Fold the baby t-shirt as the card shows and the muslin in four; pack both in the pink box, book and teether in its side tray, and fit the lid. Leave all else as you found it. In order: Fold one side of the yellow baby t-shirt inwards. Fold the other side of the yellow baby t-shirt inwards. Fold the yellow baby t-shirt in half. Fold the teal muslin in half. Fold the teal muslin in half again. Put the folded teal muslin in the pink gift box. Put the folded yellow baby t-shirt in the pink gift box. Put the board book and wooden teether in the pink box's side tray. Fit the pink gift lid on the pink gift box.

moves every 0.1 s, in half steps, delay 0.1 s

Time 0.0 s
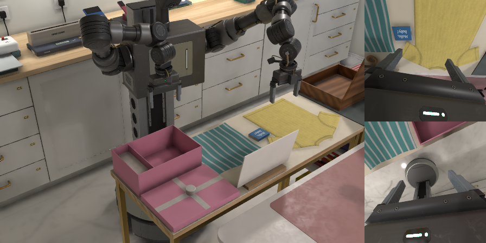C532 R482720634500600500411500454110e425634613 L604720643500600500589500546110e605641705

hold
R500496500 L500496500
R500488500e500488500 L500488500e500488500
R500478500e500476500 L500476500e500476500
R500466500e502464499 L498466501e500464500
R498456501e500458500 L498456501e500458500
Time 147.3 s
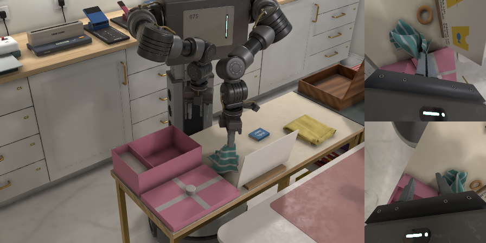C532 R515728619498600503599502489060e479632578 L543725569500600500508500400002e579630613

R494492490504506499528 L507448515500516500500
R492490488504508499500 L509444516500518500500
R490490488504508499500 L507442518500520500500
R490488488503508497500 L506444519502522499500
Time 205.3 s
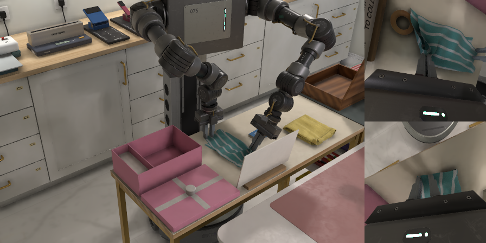C532 R527759632500600500589500546019e496652594 L568753601454587482437482576002e634654651

hold
R499504498500498500497
hold
R500504500500500500497
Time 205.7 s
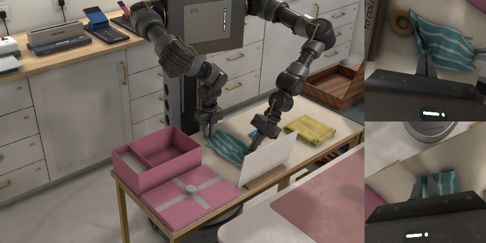C532 R527759632500600500589500547014e496652594 L568753601454587482437482576002e634654651

hold
R500504500500500500497
hold
R500506500500500500497
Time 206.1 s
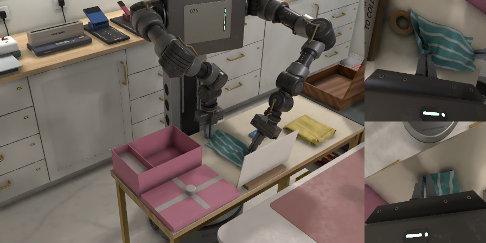C532 R527759632500600500589500546008e496652594 L568753601454587482437482576002e634654651

hold
R498504501
hold
hold
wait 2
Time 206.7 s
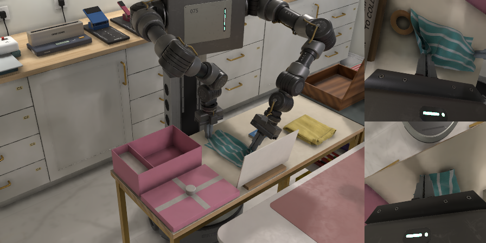C532 R527759632500600500589500546002e496652594 L568753601454587482437482576002e634654651

hold
R500506500
hold
hold
R498504501
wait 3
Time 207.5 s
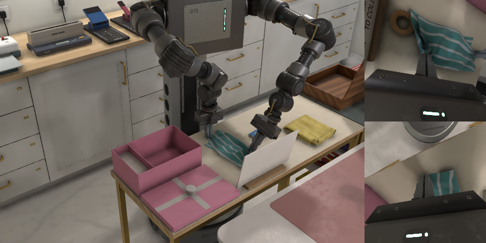C532 R527759632500600500589500546002e496652594 L568753601454587482437482576002e634654651

hold
R500506500
hold
hold
R498504501
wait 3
R499500498
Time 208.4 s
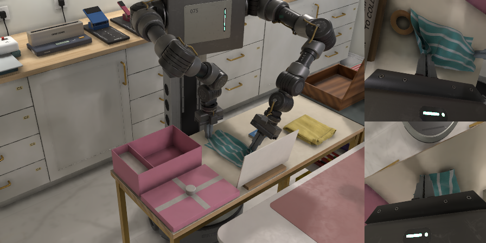C532 R527759632500600500589500546002e496652594 L568753601454587482437482576002e634654651

R500496497501496502500
R502488493500494500500
R503482492500492500500
R504478486500492500500
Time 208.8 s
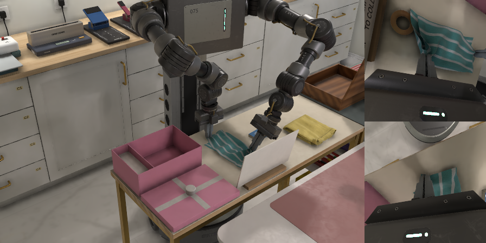C532 R527758631500600500587500549002e496651594 L568753601454587482437482576002e634654651

R506480482500492500500
R509484477500492500500
R509488474500490500500
R509494474500490500500
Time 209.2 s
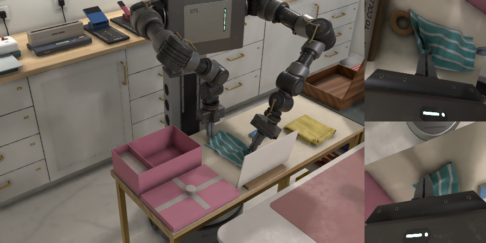C532 R528754627500600500584500554002e494647593 L568753601454587482437482576002e634654651

R508500475500492500500
R509508477500492500500
R507512478500490500500e489516496
R504516483500490500500e485526495
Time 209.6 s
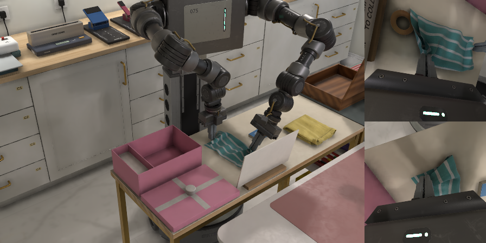C532 R530754622500600500581500559002e493646593 L568753601454587482437482576002e634654651

R502518487500492500500e486530496
R502516493e493520498
R502510496500496500500
R500508500
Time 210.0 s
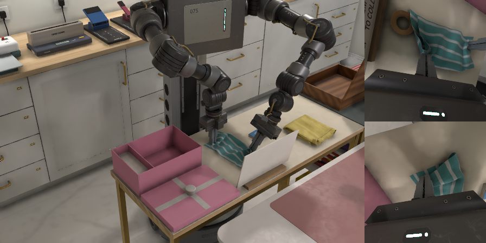C532 R530758619500600500578500563002e490651592 L568753601454587482437482576002e634654651

hold
R500500500
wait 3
R498500501497500497500
R497500503493500495500
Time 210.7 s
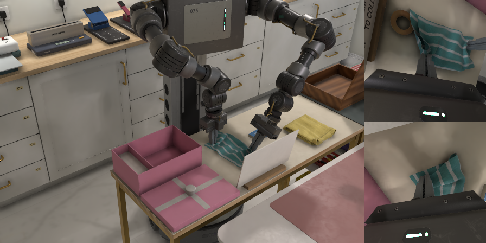C532 R531758619500600500577500564002e490651592 L568753601454587482437482576002e634654651

R497500503492500494500
R497500503492500494500
hold
R498500501497500497500
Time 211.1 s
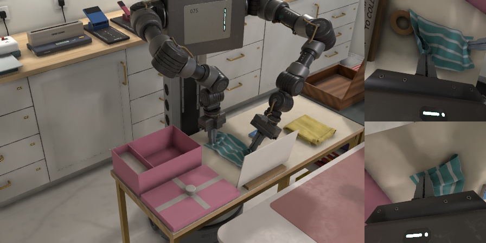C532 R530758620504600496577500564002e490652592 L568753601454587482437482576002e634654651

hold
R498500501500500500500
hold
hold
hold
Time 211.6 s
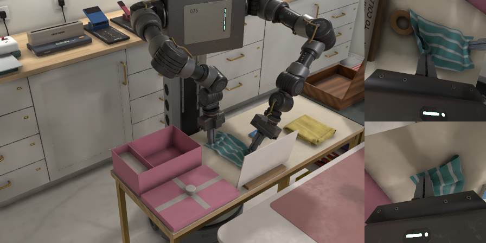C532 R530758620505600495577500564002e489652592 L568753601454587482437482576002e634654651

R500502500
hold
R500504500
hold
hold
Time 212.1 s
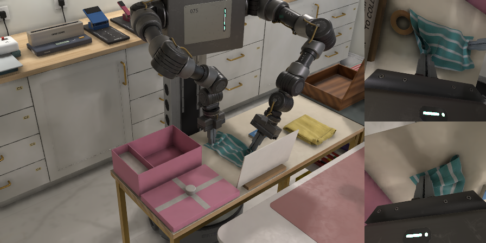C532 R530759620505600495577500564002e489652592 L568753601454587482437482576002e634654651

R500502500
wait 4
R498502504
R497502505
R494502508
R491502508
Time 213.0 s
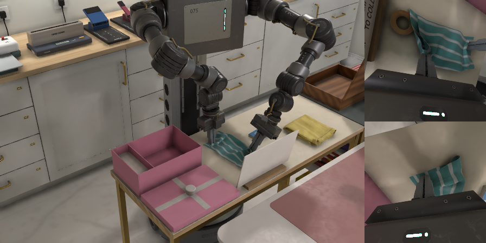C532 R530759620505600494577500564002e489653592 L568753601454587482437482576002e634654651

R489504509
R491504511
R488502513
R488504513
